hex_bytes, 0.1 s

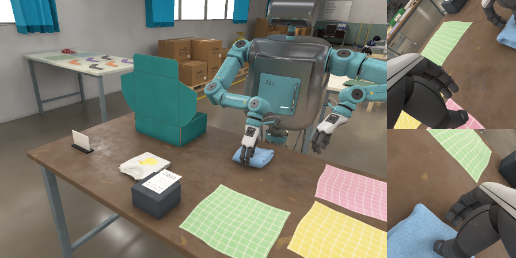R 252 562 949, 8 99 12, -55 14 -82, 36, tips 15 21 125, 21 72 126, 4 72 125. L 499 465 876, 0 100 0, 80 0 60, 32, tips 15 -23 124, 21 -70 125, 4 -70 125. Base. Camera 1395, 1 42 91, 100 -3 0

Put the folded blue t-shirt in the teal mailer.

80080182E8008008009F6800800800800800800800800800800800800800800800AA0800800800800800800800800800800800800
